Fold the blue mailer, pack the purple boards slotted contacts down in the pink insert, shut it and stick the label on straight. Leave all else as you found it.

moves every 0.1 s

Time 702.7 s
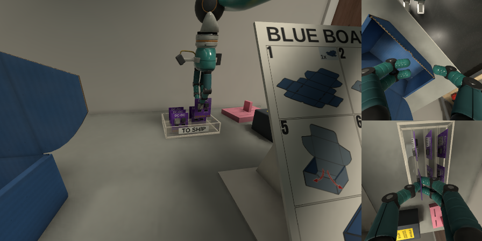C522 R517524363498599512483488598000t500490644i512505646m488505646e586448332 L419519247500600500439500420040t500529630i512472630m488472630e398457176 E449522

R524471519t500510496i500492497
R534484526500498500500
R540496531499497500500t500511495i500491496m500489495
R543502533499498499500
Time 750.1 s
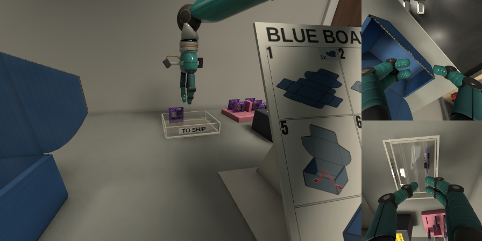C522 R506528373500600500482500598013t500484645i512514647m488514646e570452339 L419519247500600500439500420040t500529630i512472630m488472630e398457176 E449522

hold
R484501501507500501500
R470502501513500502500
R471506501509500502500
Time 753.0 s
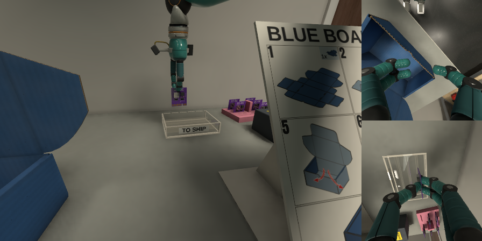C522 R499517376497599512482488598000t500492644i512505646m488506646e566449339 L419519247500600500439500420040t500529630i512472630m488472630e398457176 E449522

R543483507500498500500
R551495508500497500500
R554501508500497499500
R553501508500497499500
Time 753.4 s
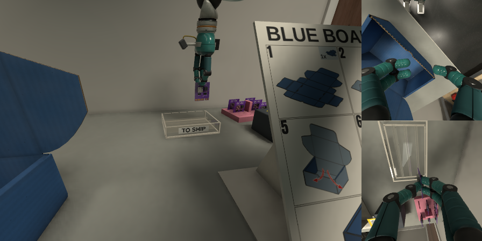C522 R518515379497599512478487597000t500492644i512505646m488506646e583448333 L419519247500600500439500420040t500529630i512472630m488472630e398457176 E449522

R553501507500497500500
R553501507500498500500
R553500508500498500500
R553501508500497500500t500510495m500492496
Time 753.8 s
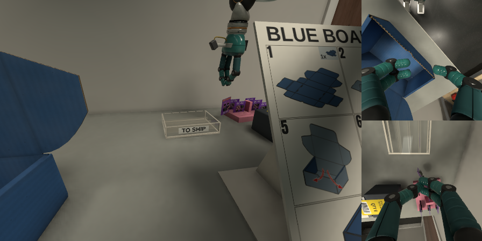C522 R545515383496599513474487596000t500497642i512502645m488503645e598447324 L419519247500600500439500420040t500529630i512472630m488472630e398457176 E449522

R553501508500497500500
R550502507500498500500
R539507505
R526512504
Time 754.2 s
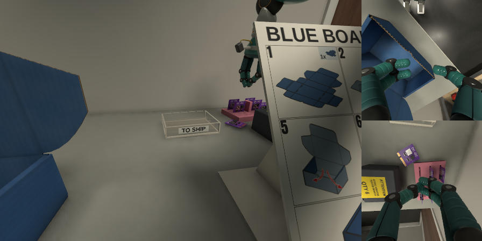C522 R563517385496599513471487595000t500497643i512502645m488503645e606446317 L419519247500600500439500420040t500529630i512472630m488472630e398457176 E449522

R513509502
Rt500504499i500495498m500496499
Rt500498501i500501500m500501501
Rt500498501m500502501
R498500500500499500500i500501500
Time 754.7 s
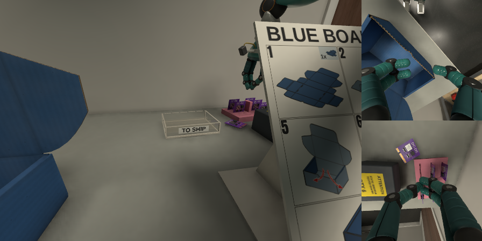C522 R566519386496599513471487595000t500495644i512503646m488504646e607446316 L419519247500600500439500420040t500529630i512472630m488472630e398457176 E449522

R493501497499497500500t500492501i500507501m500508501
R487502493499495499500t500479502i500516501m500520501
R482503490498493498500t500472502i500528501m500525501
R479504488497492499500t500477501i500525500m500523500
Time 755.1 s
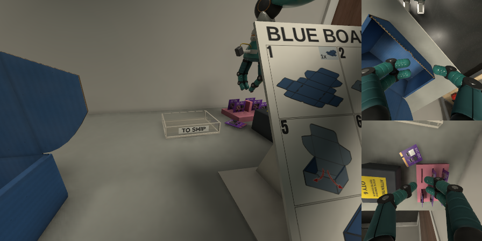C522 R561520383496599511464489593025t500477646i512518647m488520647e606446317 L419519247500600500439500420040t500529630i512472630m488472630e398457176 E449522

R479505488497491499500m500515500
R479507488498491499500i500508499
R481510489498491499500
R483514490497491499500
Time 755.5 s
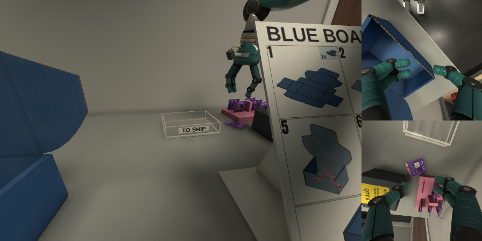C522 R553522378497600507453492588053t500464646i512534646m488534647e603447320 L419519247500600500439500420040t500529630i512472630m488472630e398457176 E449522

R488519493497491499500
R492523496498491499500
R497525499498492498500
R499525500498492499500
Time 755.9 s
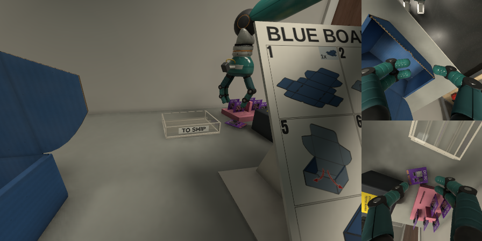C522 R548533375499600502440497580054t500464646i512535646m488535647e598448325 L419519247500600500439500420040t500529630i512472630m488472630e398457176 E449522

R500520500498493499500
R501515500498494499500
R500509500
hold
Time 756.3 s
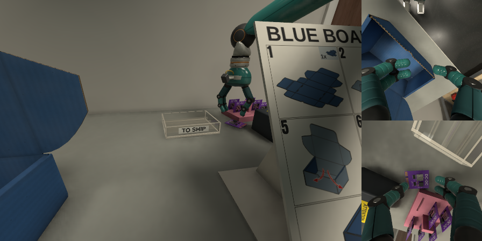C522 R548540375500600500434500575054t500464646i512535646m488535647e595449327 L419519247500600500439500420040t500529630i512472630m488472630e398457176 E449522

hold
hold
R501508500
R501517500
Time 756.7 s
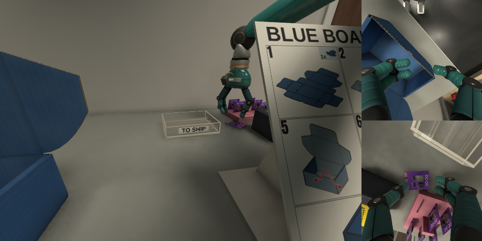C522 R548541375500600500434500575054t500464646i512535646m488535647e595450327 L419519247500600500439500420040t500529630i512472630m488472630e398457176 E449522

R501518500
R500513500501500501500
R500508500
R500506499
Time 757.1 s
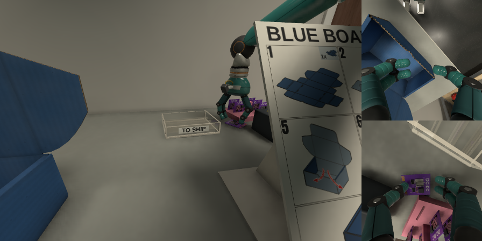C522 R548548375499600501434499575054t500464646i512535646m488535647e594451329 L419519247500600500439500420040t500529630i512472630m488472630e398457176 E449522

R500505500
R500505500
R500504500
R500503500
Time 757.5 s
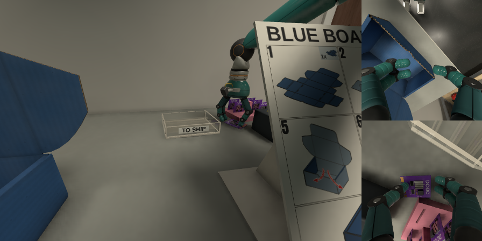C522 R548549375499600501434499575054t500464646i512535646m488535647e593452329 L419519247500600500439500420040t500529630i512472630m488472630e398457176 E449522

hold
hold
hold
R500501500499500499500
R500502500t500505500i500496501m500496500
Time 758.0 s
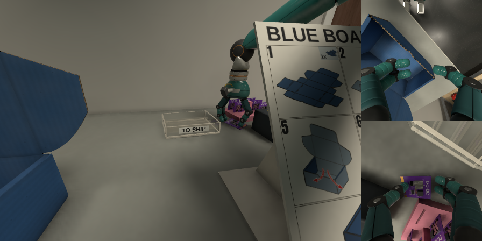C522 R548550375499600500434499575054t500464646i512535646m488535647e592452330 L419519247500600500439500420040t500529630i512472630m488472630e398457176 E449522

R500502500i500490501m500495500
Rt500506500i500494501m500495500
Rt500506500i500494500m500494500
R500501500500500500500t500506499i500496499m500494499
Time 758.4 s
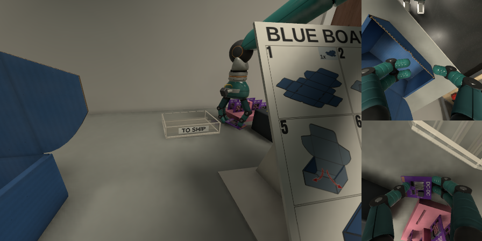C522 R548550375500600500434500575045t500467646i512528647m488530647e592452330 L419519247500600500439500420040t500529630i512472630m488472630e398457176 E449522

Rt500503499m500499499
Rt500505498i500495498m500498499
Rt500504499i500496499
Rt500504499i500496499m500498500
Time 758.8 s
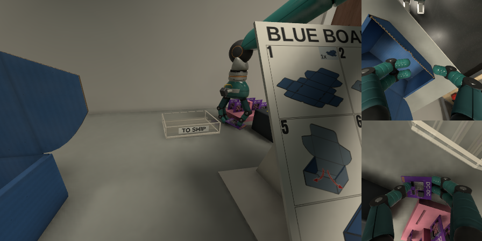C522 R548550375500600499434501575040t500470645i512526646m488527646e592452330 L419519247500600500439500420040t500529630i512472630m488472630e398457176 E449522

hold
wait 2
R500498500497500498500
R500495500495500495500
R499494501495500495500t500502500i500497500m500498500
